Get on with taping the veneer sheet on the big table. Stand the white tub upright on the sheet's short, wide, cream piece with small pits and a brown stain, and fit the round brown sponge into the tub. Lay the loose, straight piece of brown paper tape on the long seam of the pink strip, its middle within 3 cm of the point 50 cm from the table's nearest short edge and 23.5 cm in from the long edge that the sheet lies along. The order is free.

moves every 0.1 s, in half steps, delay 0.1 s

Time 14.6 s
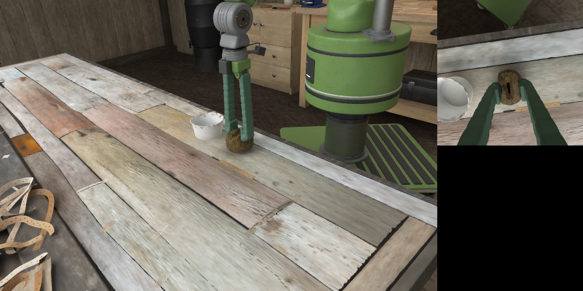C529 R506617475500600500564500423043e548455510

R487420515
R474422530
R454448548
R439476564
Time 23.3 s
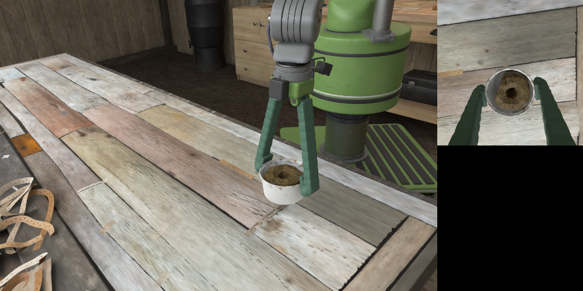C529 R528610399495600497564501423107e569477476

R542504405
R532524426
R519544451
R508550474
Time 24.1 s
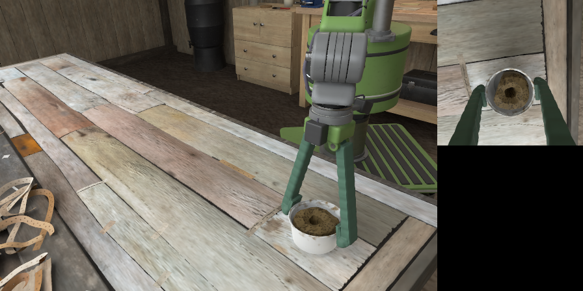C529 R538621377495600496564500423107e574504465

hold
hold
R501502502500500500527
hold
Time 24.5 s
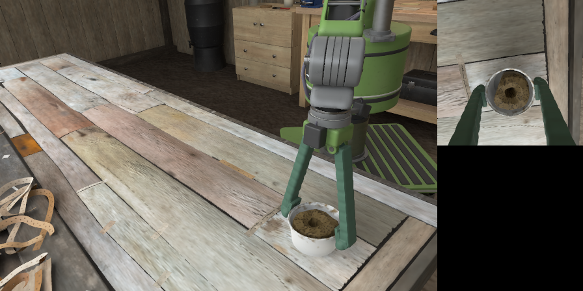C529 R538622377495600495564500423107e574505465

R500502500
hold
hold
hold
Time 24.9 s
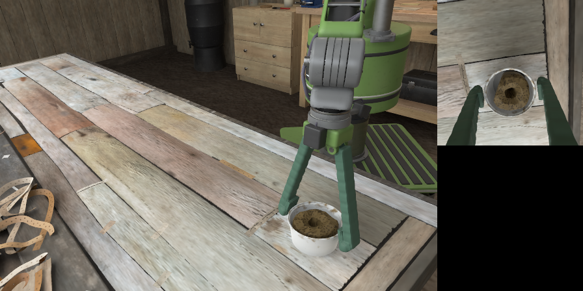C529 R538623377495600495564500423126e574505465

hold
hold
R500498500
R500490500
R500480500
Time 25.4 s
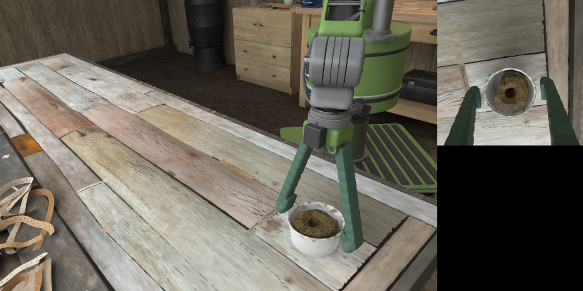C529 R538622377495600495564500423134e574504465

R500462500
R501444502
R504426509
R510420517
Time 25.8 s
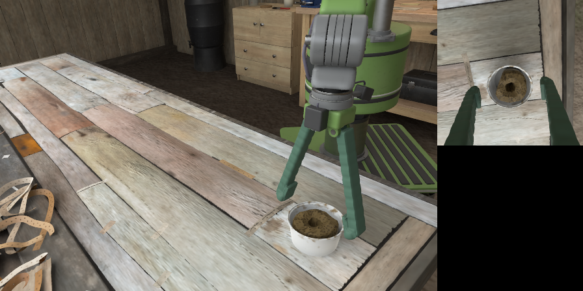C529 R538612377495600495564500423134e574499466

R512428521
R510442522
R508460516
R505474511
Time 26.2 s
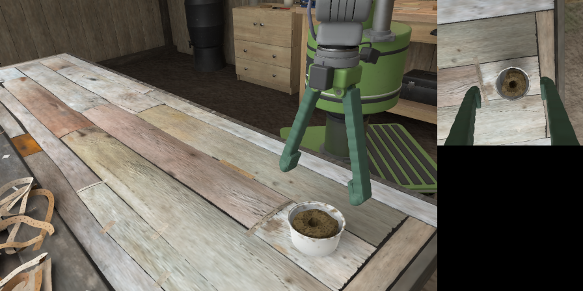C529 R540598382495600494564499423134e576483470

hold
hold
R500500500
hold
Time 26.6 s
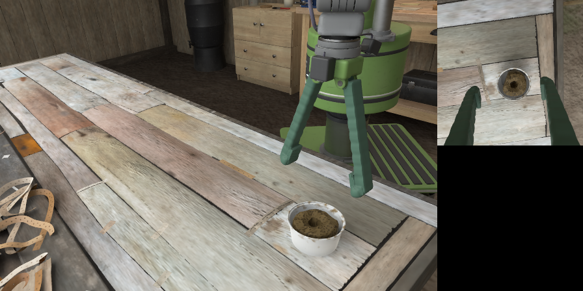C529 R540596383495600495564500423134e577480471

hold
hold
hold
hold
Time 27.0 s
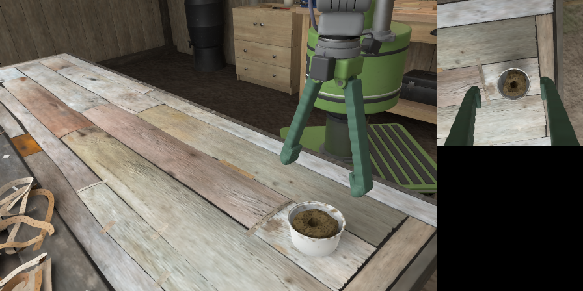C529 R540596383495600495564500423134e577480471

hold
hold
hold
hold
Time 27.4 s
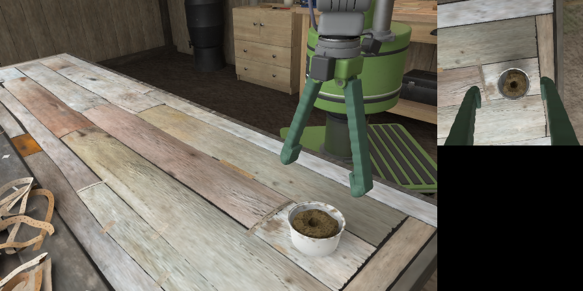C529 R540596383495600495564500423134e577480471

done
